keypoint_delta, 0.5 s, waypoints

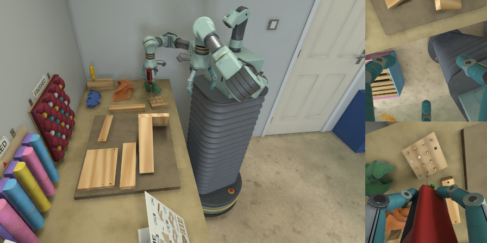R -174 688 1307, -1 100 3, -59 2 -81, 38, tips 0 -23 145, 25 13 146, -26 14 146. L 97 464 842, 0 100 0, -41 0 91, 108, tips 0 62 147, 54 -31 147, -54 -31 147. Base. Camera 900, 4 63 78, 100 -6 0

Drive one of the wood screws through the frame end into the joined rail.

R498445464491502408531474425t501530483i451478458m547480462 L426582412439467522544515601t500500500i500500500m500500500 B500500500
